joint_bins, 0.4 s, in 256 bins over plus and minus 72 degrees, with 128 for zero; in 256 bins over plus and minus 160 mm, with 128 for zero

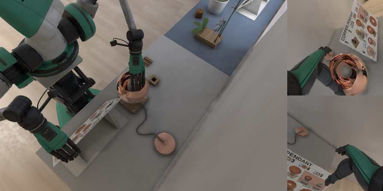R joints 118 66 -77 109 -97 89 -138, 500 -264 375, 1 1 -100, 100 0 1, 96, tips 15 -12 123, 21 106 124, 4 106 125, -13 107 122, -28 104 102. L joints -3 147 10 119 -16 28 144, 458 174 268, 0 0 -100, -70 71 0, 96, tips 15 34 108, 21 -127 109, 4 -128 110, -12 -127 108, -29 -119 91. Torso joints 241. Base. Camera 791 -234 1100, -24 39 -89, 78 63 6

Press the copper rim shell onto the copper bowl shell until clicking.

128 128 128 128 128 128 128 255 128 128 128 128 128 128 128 128 128 128 128 128 128 128 128 123 124 129 130 118 124 134 255 128 128 129 128 131 131 128 130 129 128 131 131 128 129 129 128 128 128 128
